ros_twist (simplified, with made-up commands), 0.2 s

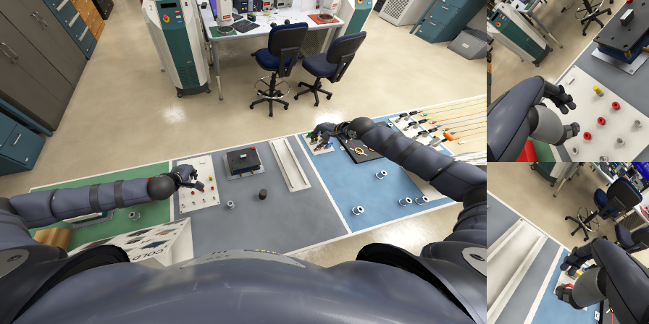R 575 -337 152, 0 0 -100, 97 24 0, 25, tips 15 27 125, 24 67 126, 6 66 125, -10 40 66, -22 39 60. L 405 214 107, 1 0 -100, -100 4 -1, 20, tips 15 -29 125, 24 -64 125, 7 -65 125, -10 -40 66, -21 -39 59. Base. Head 0 59. Camera 118 0 734, 52 0 -85, -1 -100 0

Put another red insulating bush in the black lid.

right_twist: {linear: {x: 0.000, y: 0.000, z: 0.000}, angular: {x: 0.00, y: 0.00, z: 0.00}}
right_gripper: {position: 0.025}
right_thumb: {thumb_x: 0.000, thumb_y: 0.000, thumb_z: 0.000}
right_index: {index_x: 0.000, index_y: 0.000, index_z: 0.000}
right_middle: {middle_x: 0.000, middle_y: 0.000, middle_z: 0.000}
right_ring: {ring_x: 0.000, ring_y: 0.000, ring_z: 0.000}
right_little: {little_x: 0.000, little_y: 0.000, little_z: 0.000}
left_twist: {linear: {x: -0.057, y: 0.073, z: -0.098}, angular: {x: 0.01, y: 0.03, z: 0.09}}
left_gripper: {position: 0.021}
left_thumb: {thumb_x: 0.000, thumb_y: 0.000, thumb_z: 0.000}
left_index: {index_x: 0.000, index_y: 0.000, index_z: 0.000}
left_middle: {middle_x: 0.000, middle_y: 0.000, middle_z: 0.000}
left_ring: {ring_x: 0.000, ring_y: 0.000, ring_z: 0.000}
left_little: {little_x: 0.000, little_y: 0.000, little_z: 0.000}
cmd_vel: {linear: {x: 0.000, y: 0.000}, angular: {z: 0.00}}
head: {pan: 0.00, tilt: 0.00}
